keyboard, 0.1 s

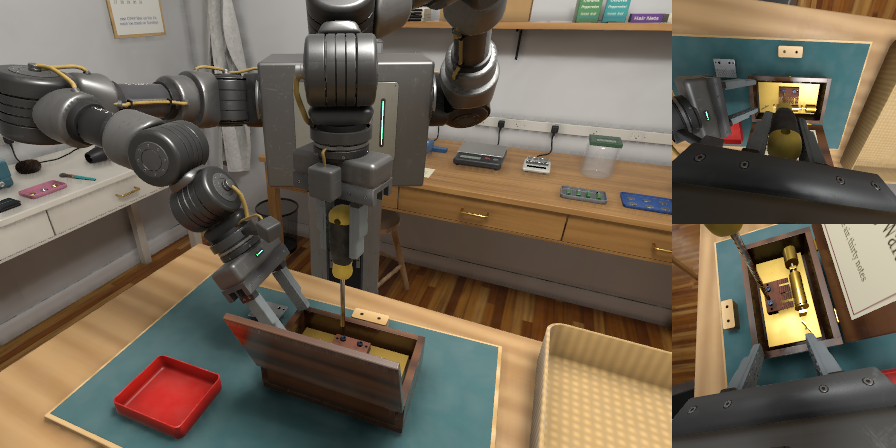R -72 406 478, 53 82 -21, -37 0 -93, 59. L 5 268 456, 0 100 0, 84 0 -55, 33. Camera 488, 0 47 88, 100 1 0

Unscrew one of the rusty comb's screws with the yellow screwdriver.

L> a1 e13 x32
